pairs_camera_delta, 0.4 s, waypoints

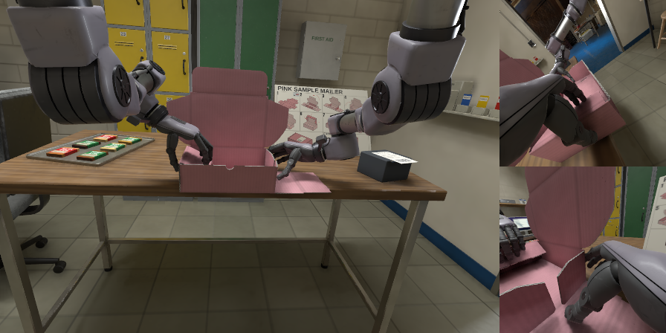R 71 1 816, -76 64 5, -44 -57 69, 87, tips 15 -3 123, 25 99 125, 5 100 125, -16 100 121, -39 97 106. L -159 -6 702, 13 93 35, -99 16 -5, 61, tips 15 -10 125, 24 -85 126, 5 -87 125, -14 -80 122, -34 -74 109. Base. Camera 1097, 6 -94 -33

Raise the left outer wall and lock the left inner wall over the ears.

R: position x=+1 y=+11 z=-4 rotation rx=+1.0 ry=-0.1 rz=+0.1 grip=+9 thumb thumb_x=-14 thumb_y=-11 thumb_z=-4 index index_x=+0 index_y=+0 index_z=+1 middle middle_x=+0 middle_y=+0 middle_z=+1 ring ring_x=+0 ring_y=+0 ring_z=+0 little little_x=+0 little_y=+0 little_z=+0 | L: position x=-7 y=+15 z=+2 rotation rx=-1.0 ry=-2.0 rz=+5.5 grip=-5 thumb thumb_x=+0 thumb_y=-6 thumb_z=+0 index index_x=+0 index_y=-1 index_z=+0 middle middle_x=+0 middle_y=+0 middle_z=+0 ring ring_x=+0 ring_y=+1 ring_z=+0 little little_x=+2 little_y=+8 little_z=+0 | base forward=+0 left=+0 turn_left=+0.0
